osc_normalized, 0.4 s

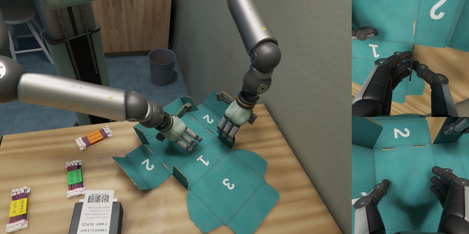R 556 97 826, 10 58 -81, 99 -1 12, 88, tips 0 -54 145, 23 52 146, 0 52 147, -23 52 146. L 658 208 857, 1 -17 -99, -7 98 -17, 1, tips 0 12 145, 23 -6 146, 0 -6 147, -23 -6 147. Base. Camera 868 -277 1515, -44 45 -77, 63 77 9

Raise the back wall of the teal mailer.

[0.000, 0.000, 0.000, 0.000, 0.000, 0.000, -0.39, 0.000, 0.000, 0.000, 0.000, 0.000, 0.000, 0.000, 0.000, 0.000, 0.000, 0.000, 0.000, -0.176, -0.021, 0.055, 0.000, 0.000, 0.000, 1.00, 0.000, -0.058, -0.025, 0.000, 0.025, -0.006, 0.000, 0.030, -0.012, 0.000, 0.027, -0.009, 0.000, 0.000, 0.000]
